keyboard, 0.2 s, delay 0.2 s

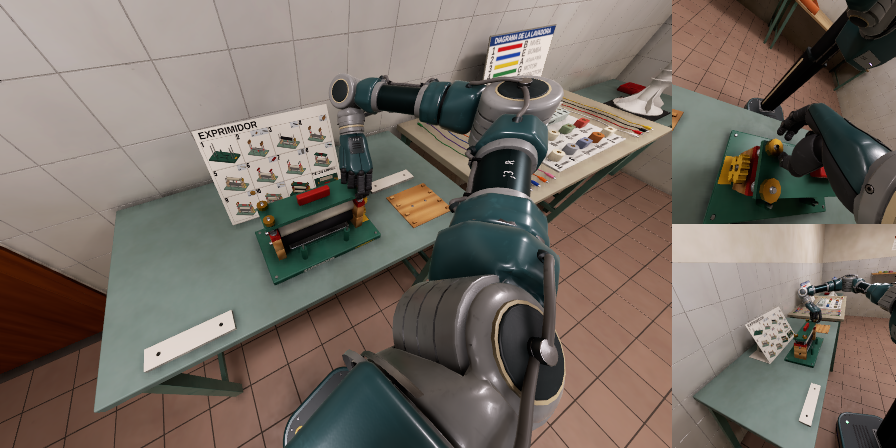R 62 412 451, 0 100 0, 17 0 -99, 23, tips 6 32 122, 23 71 126, 6 70 125, -10 40 66, -21 39 59. Base. Head -43 52. Camera 605, 0 78 62, 100 0 0

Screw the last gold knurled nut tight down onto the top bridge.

> r1 s1 z11 thumb 4 3 0
